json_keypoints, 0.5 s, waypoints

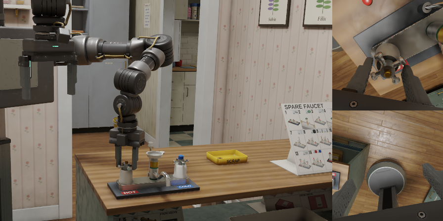R 599 -157 397, 0 0 -100, 0 -100 0, 110. L 454 237 96, 0 0 -100, 94 33 0, 48. Base. Camera 1433 -717 550, -64 75 -19, 76 65 4
{"right": {"points": [599.2, -156.8, 517.2, 599.1, -91.8, 397.2, 599.1, -221.8, 397.2]}, "left": {"points": [453.8, 237.3, 215.9, 486.2, 248.3, 96.0, 422.1, 226.0, 95.9]}, "base": [0.0, 0.0, 0.000]}

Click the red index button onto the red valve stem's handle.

{"right": {"points": [599.3, -156.6, 517.2, 599.3, -91.6, 397.2, 599.3, -221.6, 397.2]}, "left": {"points": [452.9, 237.0, 234.8, 485.3, 247.9, 114.9, 421.2, 225.6, 114.8]}}
